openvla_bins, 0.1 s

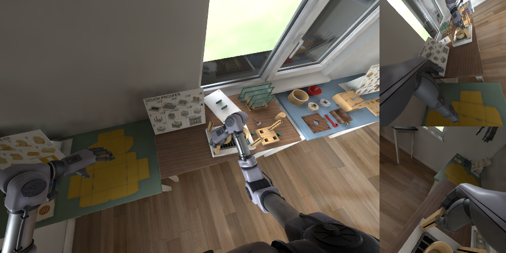R 173 112 774, 13 53 84, -95 31 -5, 17, tips 16 31 124, 22 64 125, 5 62 125, -12 43 55, -28 40 51. L -405 179 569, 0 45 89, -68 65 -33, 96, tips 15 12 123, 26 -105 124, 5 -106 125, -16 -106 122, -40 -102 103. Base. Head -17 63. Camera 1802, 0 -45 -89

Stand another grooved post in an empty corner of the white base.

127 128 129 128 128 128 6 128 128 128 128 128 128 128 128 128 128 128 128 128 128 128 128 128 128 128 128 128 255 128 128 128 128 128 128 128 128 128 128 128 128 128 128 128 128 128 128 128 128
